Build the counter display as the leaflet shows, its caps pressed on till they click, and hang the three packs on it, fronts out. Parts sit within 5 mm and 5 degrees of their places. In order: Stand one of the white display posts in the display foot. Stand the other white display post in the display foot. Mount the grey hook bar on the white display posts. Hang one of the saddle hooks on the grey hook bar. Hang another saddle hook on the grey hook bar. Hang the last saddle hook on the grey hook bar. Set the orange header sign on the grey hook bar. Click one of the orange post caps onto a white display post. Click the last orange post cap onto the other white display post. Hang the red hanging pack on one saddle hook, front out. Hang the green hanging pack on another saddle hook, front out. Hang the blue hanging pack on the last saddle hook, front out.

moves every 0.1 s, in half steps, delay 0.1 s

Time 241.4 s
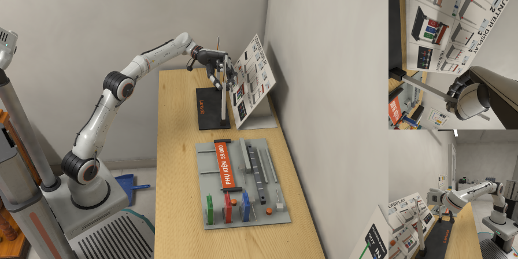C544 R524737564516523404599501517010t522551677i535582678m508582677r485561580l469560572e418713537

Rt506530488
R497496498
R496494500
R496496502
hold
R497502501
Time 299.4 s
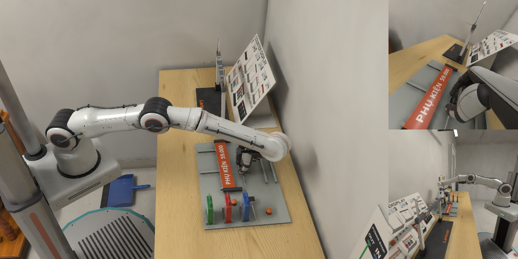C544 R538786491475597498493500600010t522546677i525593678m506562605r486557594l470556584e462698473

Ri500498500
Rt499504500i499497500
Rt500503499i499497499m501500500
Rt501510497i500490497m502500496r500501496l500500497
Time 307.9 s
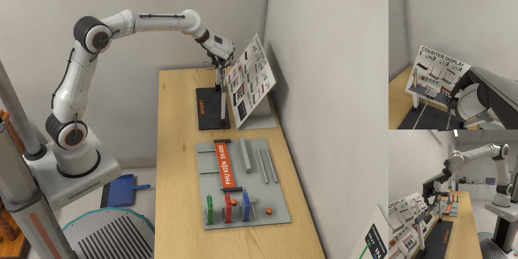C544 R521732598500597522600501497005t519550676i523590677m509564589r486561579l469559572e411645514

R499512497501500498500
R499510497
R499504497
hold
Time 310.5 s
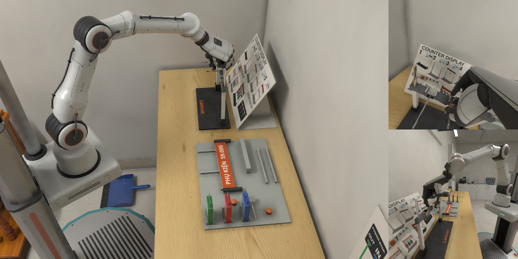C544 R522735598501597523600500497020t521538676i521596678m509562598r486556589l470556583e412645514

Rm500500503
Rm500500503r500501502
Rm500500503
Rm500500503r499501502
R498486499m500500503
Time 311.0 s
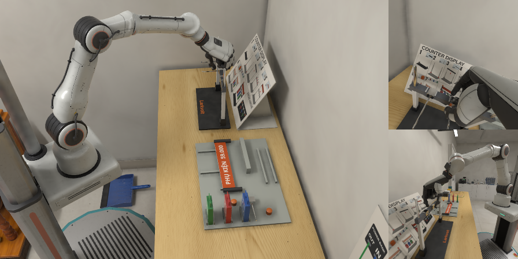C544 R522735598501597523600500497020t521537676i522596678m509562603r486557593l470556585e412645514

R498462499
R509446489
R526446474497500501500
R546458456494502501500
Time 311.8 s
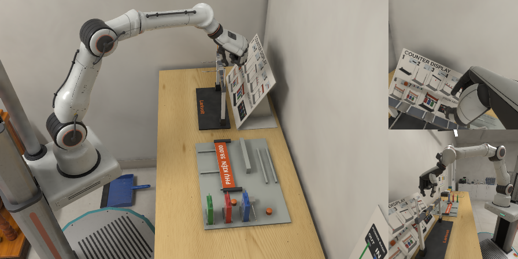C544 R537722583500599516600501495021t521537676i522596678m509562605r486557594l469556585e417647512

R546508411485502498500
R537516410482502498500
R529520407480500497500
R520524407479500496500
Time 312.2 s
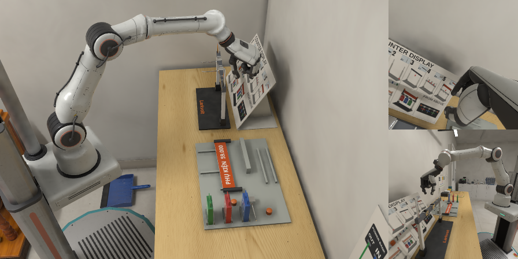C544 R546725563500600505600500494021t521537676i522596678m509562605r486557594l469556585e421648509

R515528404477500495500
R510530405477500495500
R504532406477500495500
R500532406477498495500
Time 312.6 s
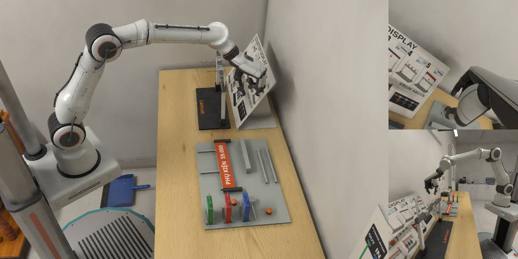C544 R550732541503599489600497495021t521537676i522596678m509562605r486557594l469556585e422647505

R495534405475496494500
R494536404475496494500
R491536408476496497500
R491536408478496498500
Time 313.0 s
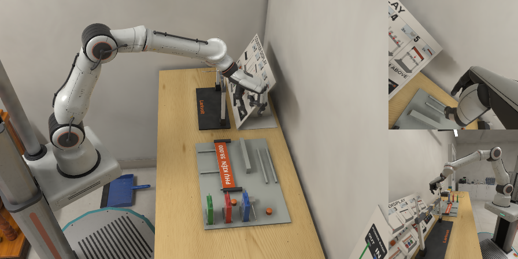C544 R549740517507595470600493500021t521537676i522596678m509562605r486557594l469556585e420645499

R490538407479496499500
R489538408480494497500
R489538408482494498500
R490540407483496501500
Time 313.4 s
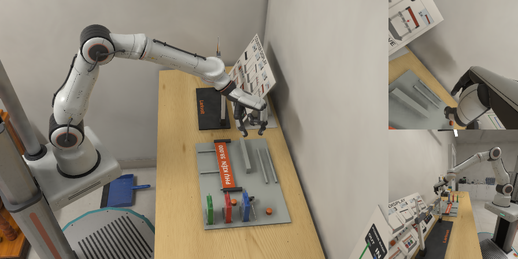C544 R548749496509590458600492505021t521537676i522596678m509562605r486557594l469556585e419644495

R491540408483496501500
R490542409485498502500
R489542408486498503500
R491544408488498504500
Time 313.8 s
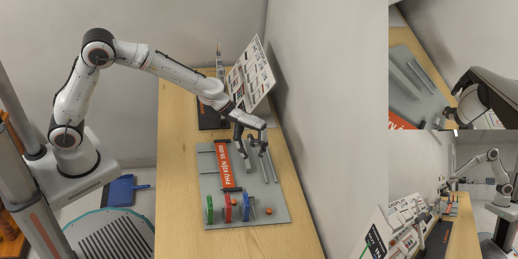C544 R546757478509586449600495508021t521537676i522596678m509562605r486557594l469556585e421644492

R491544408488500504500
R492544415491502504500
R493544425493502503500
R496542439493502503500
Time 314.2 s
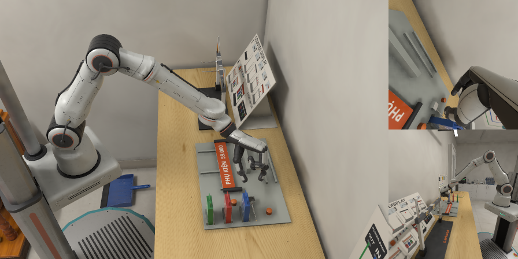C544 R544767459505582443600499508021t521537676i522596678m509562605r486557594l469556585e426647486

R497536463
R499524483
R499508494498500499500
hold
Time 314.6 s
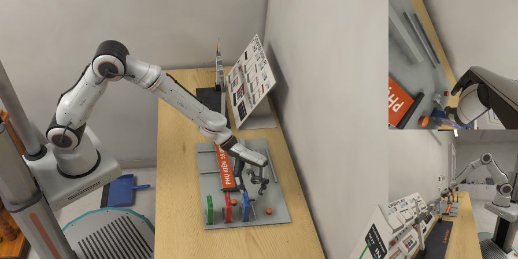C544 R544775451504581441600501508021t521537676i522596678m509562605r486557594l469556585e431651483

hold
R497498501
hold
R497498501
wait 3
R497498501
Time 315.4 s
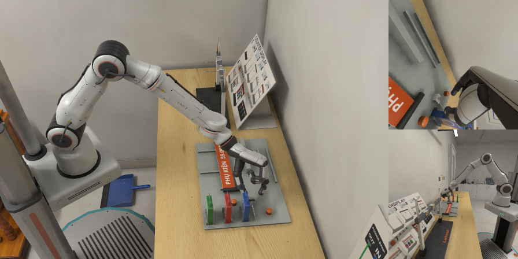C544 R544774451504581441600500508021t521537676i522596678m509562605r486557594l469556585e431651484

R496498502
hold
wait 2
R496518502500498500500
R494540506
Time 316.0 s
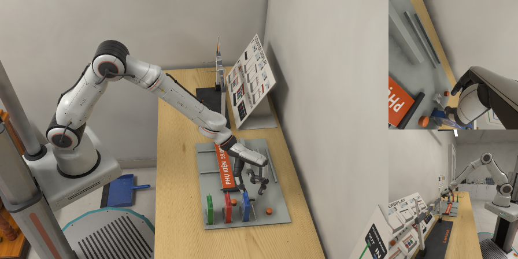C544 R544775452504581441600500508021t521537676i522596678m509562605r486557594l469556585e431651484

R495548504
R498538503500498500500
R497532501
R497524501
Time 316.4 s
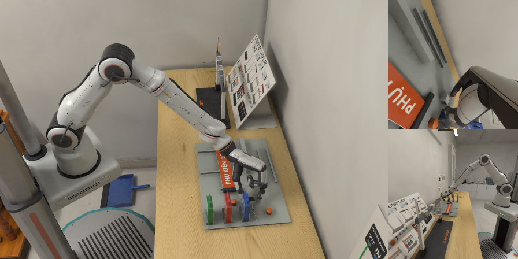C544 R543783452504581441600501509021t521537676i522596678m509562605r486557594l469556585e435654484

R497512501
hold
hold
Rt500502500i500498500
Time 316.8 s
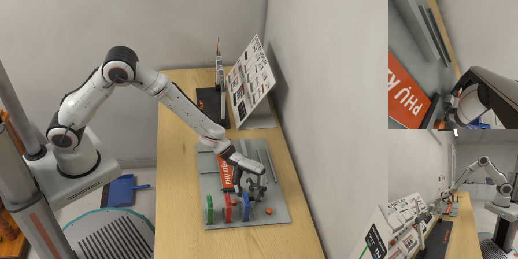C544 R543787452504581441600501509021t521537676i522596678m509562605r486557594l469556585e437656484

Rt500504500i500496500
Ri500496500
Rt500503500i500496500
Rt500503500i500496500
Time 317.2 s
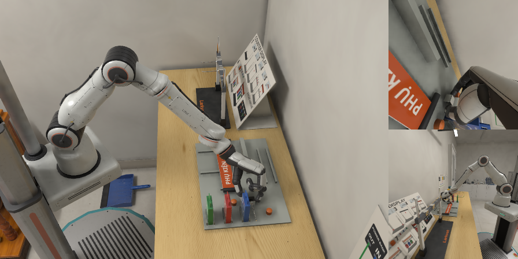C544 R543787452505581441600501509015t522541676i522593678m509562605r486557594l469556585e437656484

Rt500503500i500495500
Rt500503500i500495500
Rt499503500i500495500
Rt499503500i500495500
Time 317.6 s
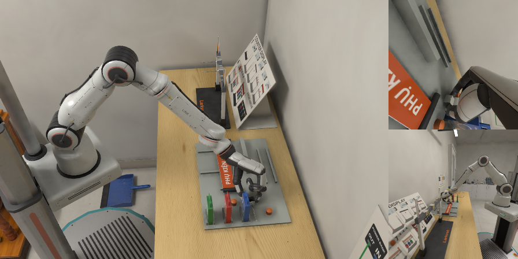C544 R543787452505581441600501509008t521544676i522587678m509562605r486557594l469556585e437656484

Rt500499500i500499500
Rt501503499i501496498m500500499r500500499l501500499
Rt501504499i501496498m500499495r500500496l501500496
Rt501506499i501495499
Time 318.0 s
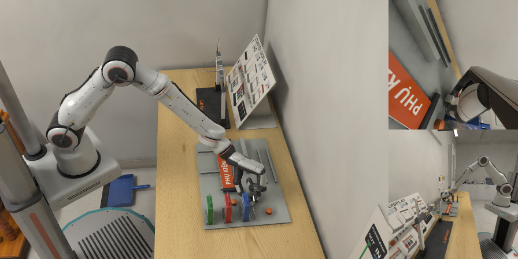C544 R543787452505581441600501509005t522546676i523583677m509562603r486557592l470556583e437656484

Rt500505499m500500495r500500496l501501496
Rm500500495r500500496l501501496
Rt500505499i500496499r500501496
Ri500495499m500500496r500501496l500501497
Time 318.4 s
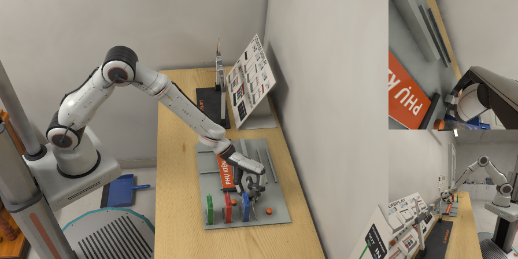C544 R543787452505581441600501509004t521546676i523582678m509562597r486557587l470557579e437656484

Rt501506499m500500496r500501496l500501497
Rt501506499i501495499m500500496l500501497
Rm500501497r500501497l500501497
Rt500506498i501494498m500501497r500502498
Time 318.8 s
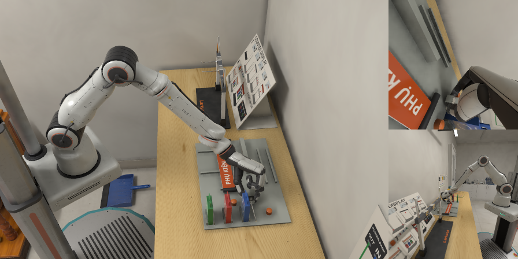C544 R543787452505581441600501509002t522548676i523581678m510562592r486558582l469558574e437656484

Rm500501498r500502498
Rm500501498l500501499
Rt500505499i500497499r499502499
Rm499500501r499501500l501500501
